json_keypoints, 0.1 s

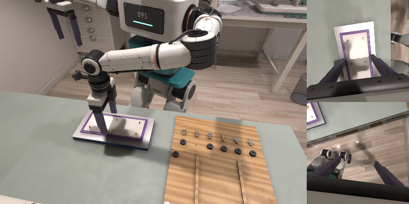R 300 -329 230, 0 0 -100, 0 -100 0, 128. L 472 64 55, 0 0 -100, -91 -42 0, 100. Base. Camera 766 479 587, -61 -42 -67, -57 82 0
{"right": {"points": [299.5, -329.6, 349.8, 299.6, -255.5, 229.8, 299.4, -403.5, 229.7]}, "left": {"points": [471.9, 63.9, 175.1, 417.9, 38.4, 55.0, 526.6, 89.4, 55.2]}, "base": [0.0, 0.0, 0.000]}

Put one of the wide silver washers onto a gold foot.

{"right": {"points": [299.3, -329.6, 349.6, 299.5, -255.5, 229.7, 299.3, -403.5, 229.5]}, "left": {"points": [455.3, 92.9, 193.2, 406.1, 59.3, 73.0, 505.4, 126.7, 73.4]}, "base": [-0.2, 0.0, 0.000]}
